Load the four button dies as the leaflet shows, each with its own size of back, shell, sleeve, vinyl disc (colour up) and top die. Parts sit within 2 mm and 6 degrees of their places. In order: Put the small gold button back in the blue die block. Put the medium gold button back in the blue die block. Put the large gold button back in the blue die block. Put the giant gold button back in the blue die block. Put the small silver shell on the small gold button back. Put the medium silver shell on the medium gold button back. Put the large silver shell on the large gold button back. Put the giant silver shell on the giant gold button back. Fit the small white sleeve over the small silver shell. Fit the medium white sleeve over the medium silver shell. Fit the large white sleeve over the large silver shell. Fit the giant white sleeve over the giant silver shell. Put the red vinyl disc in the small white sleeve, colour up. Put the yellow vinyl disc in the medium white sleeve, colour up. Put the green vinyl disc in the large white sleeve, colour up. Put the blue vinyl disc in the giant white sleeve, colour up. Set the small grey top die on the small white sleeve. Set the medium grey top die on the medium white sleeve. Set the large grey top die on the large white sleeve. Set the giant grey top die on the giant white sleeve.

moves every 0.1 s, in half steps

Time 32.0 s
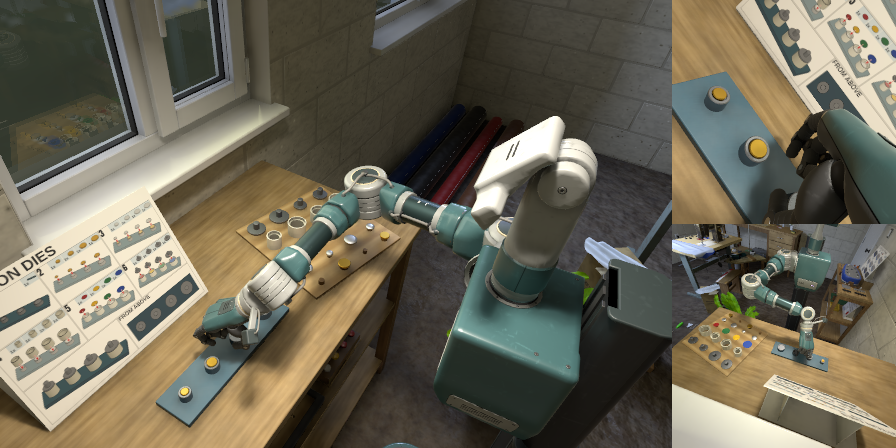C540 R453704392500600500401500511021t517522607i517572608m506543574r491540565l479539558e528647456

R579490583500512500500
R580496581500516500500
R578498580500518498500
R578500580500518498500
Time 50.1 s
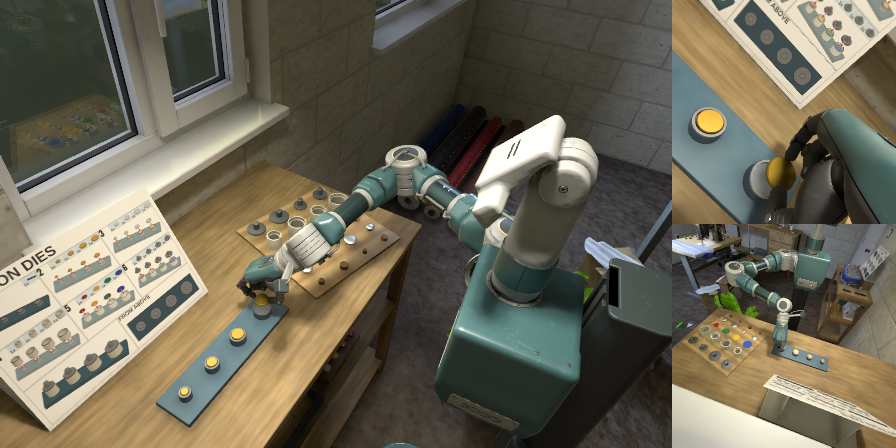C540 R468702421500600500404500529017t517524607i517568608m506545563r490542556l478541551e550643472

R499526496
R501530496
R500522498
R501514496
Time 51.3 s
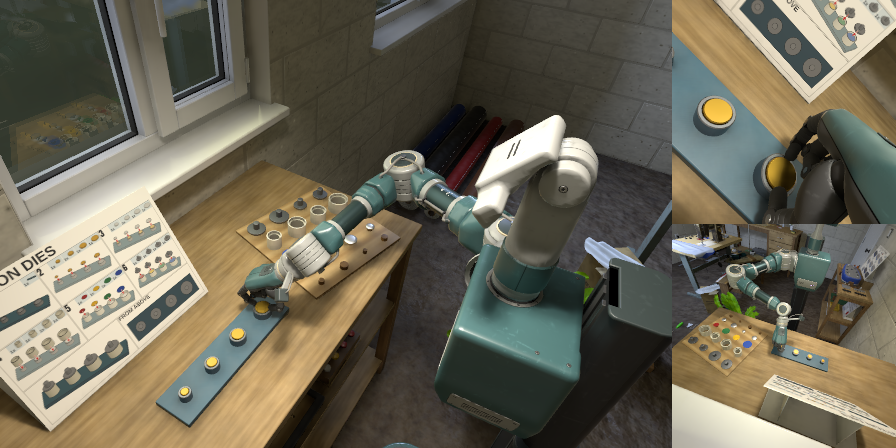C540 R468709421500600500404500529018t517523607i517568608m506545563r490542556l478541551e550647472

Rt500497500i500503500
Rt499495500i499507500m500499504r500499504l500499503
Rm500499507
Rm500498507r500497505l501498504
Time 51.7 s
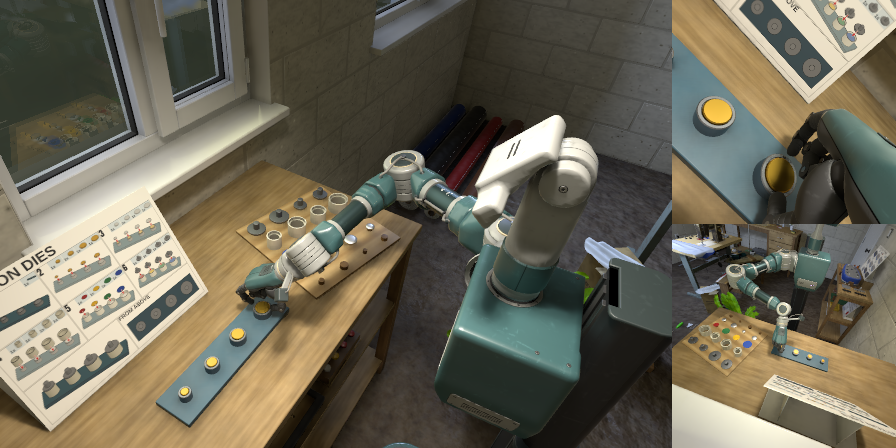C540 R468709421500600500404500529026t516518607i516575608m506543568r490541560l478540554e550647472

R502496500t500504499i500496499m500500508r500499507l501499506
R508484508t501506499
R520470521500502500500i501495500m500501503
R538470546500504500500i500497500
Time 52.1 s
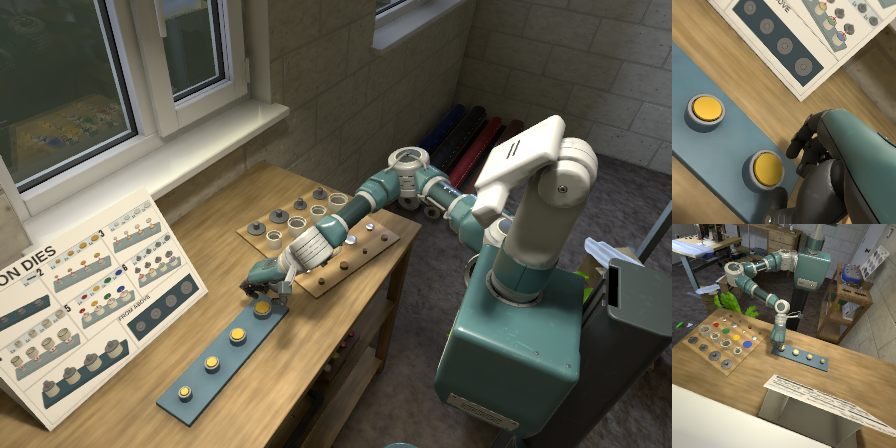C540 R469706423500600500405500530019t517523606i517571607m506543574r490540566l479539559e552645473

R555478571500506500500
R566488584500508500500t500501500
R570492585500510500500t499499500i500498500
R570496585500510500500t500502500i501495499m500500497r500500498l500500498
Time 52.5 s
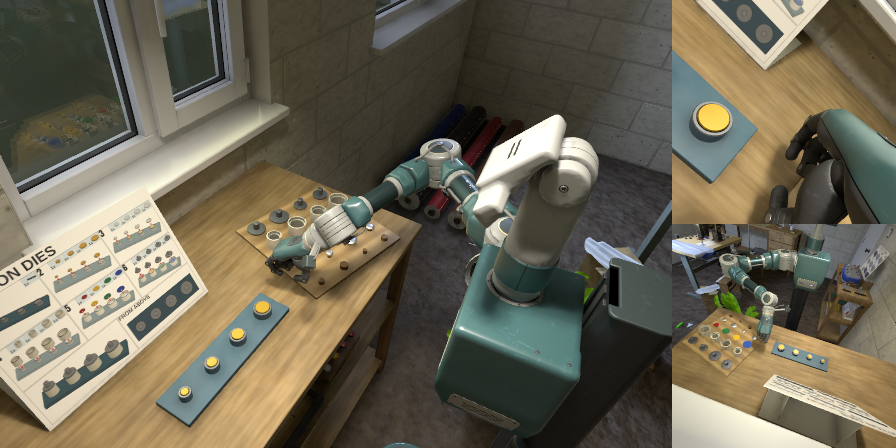C540 R483703441499600500407500536017t517524606i517568607m506544574r490540566l479539559e571642479

R568498584500510500500t500499500i500499500m499500500r500499500l501500500
R570500587500510498500t501501500i500501500m500500501r500500501l500500501
R570502587500510498500r500500501l500500501
R568504584500510498500t500501500
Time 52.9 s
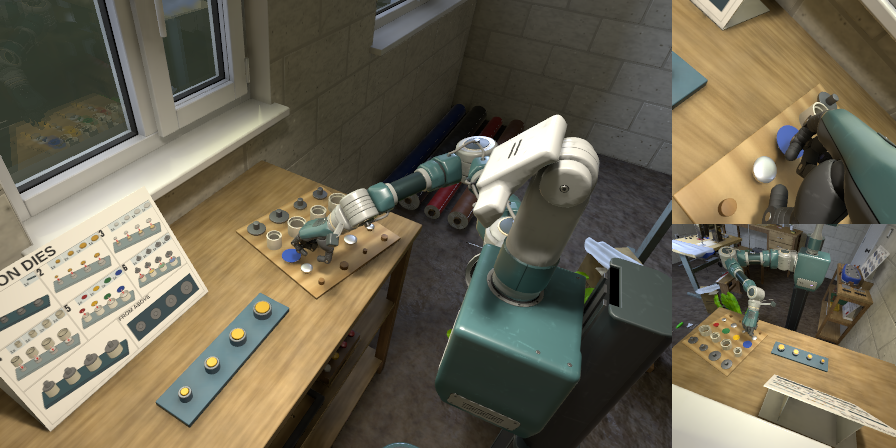C540 R496703457500600500409500542016t517525606i517568607m506543574r490540566l479539560e593640481

R565504581500510500500
R554508566500508500500
R542510549
R523508524
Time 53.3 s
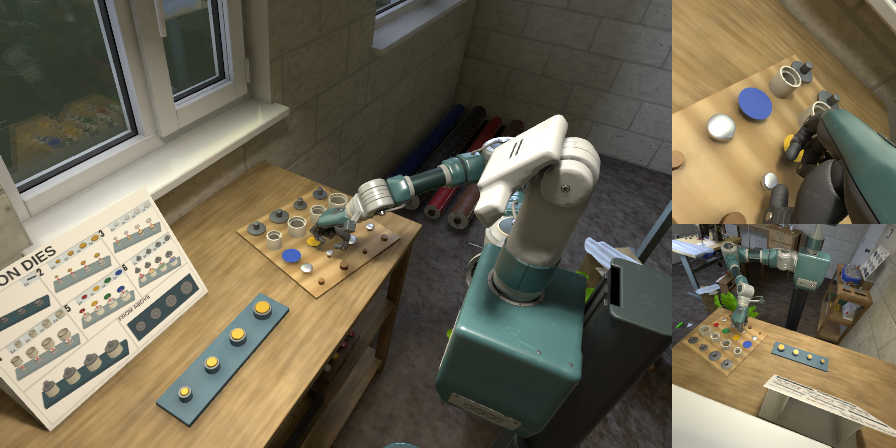C540 R508705472500600499411500546015t517526606i517568607m506544575r490540566l479539560e608638479

R508502508
hold
hold
R499512496502502500500
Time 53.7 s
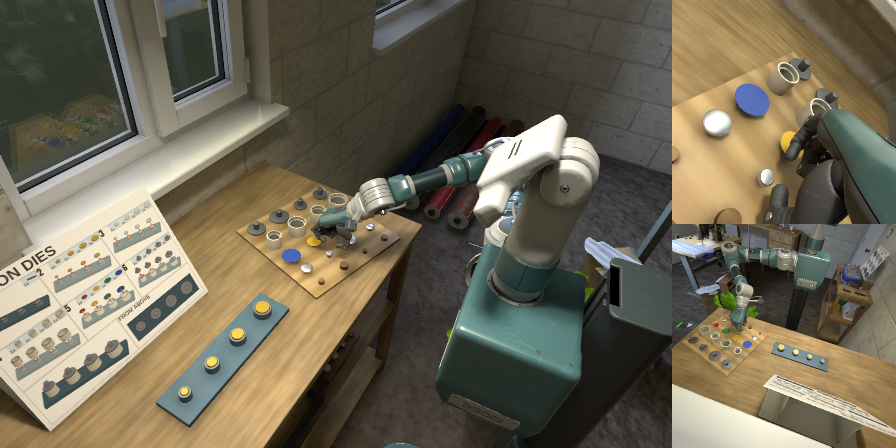C540 R508705472500600499411500546015t517526606i517568607m506544575r490540566l479539560e609638478

R497526495
R497532495
R499526498
R499520496
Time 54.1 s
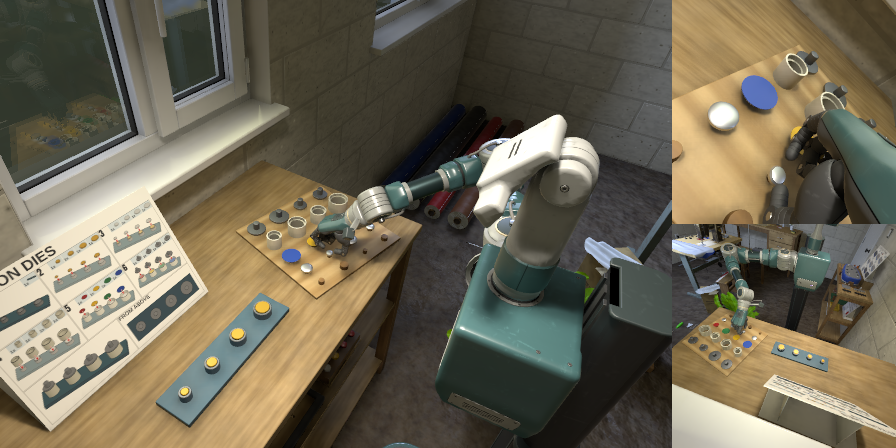C540 R507711472500600500412500547015t517526606i517568607m506544575r490540566l479539560e607639479

R501516496
R501510496500500498500
hold
R500498498
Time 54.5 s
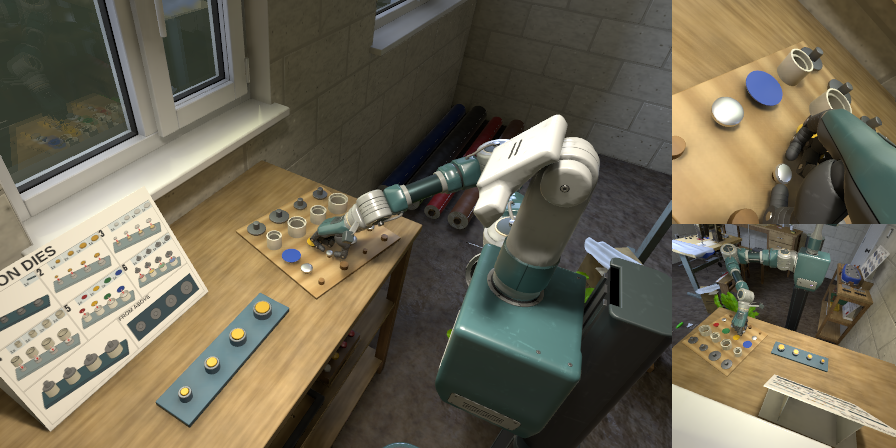C540 R507713472501600500412501547015t517526606i517568607m506544575r490540566l479539560e606640479

Rt500502500i500498500
Rt500505500i500495500
hold
Ri500495500
Ri500495500
